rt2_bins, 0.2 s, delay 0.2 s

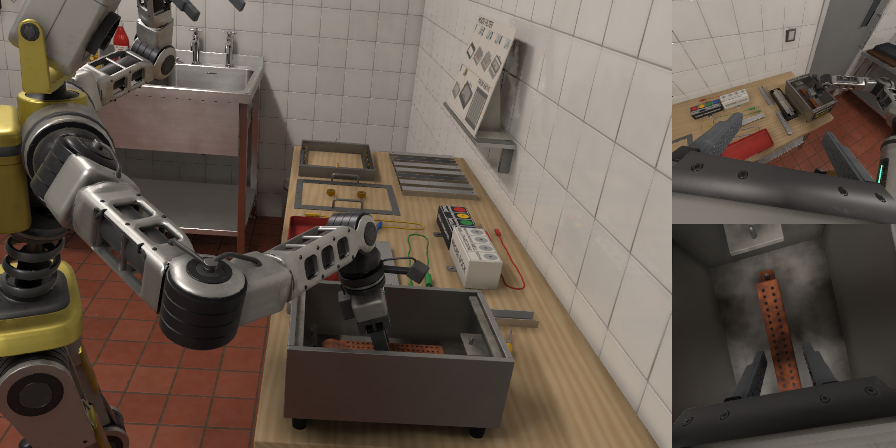R 464 -392 88, 30 -14 -94, -42 -91 0, 50. L 344 133 539, 46 -69 -56, -87 -48 -12, 110. Base. Camera -10 -1084 657, 43 81 -40, 90 -44 8

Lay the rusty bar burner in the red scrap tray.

0 128 128 128 128 128 128 140 128 128 128 128 128 128 0 128 128 128
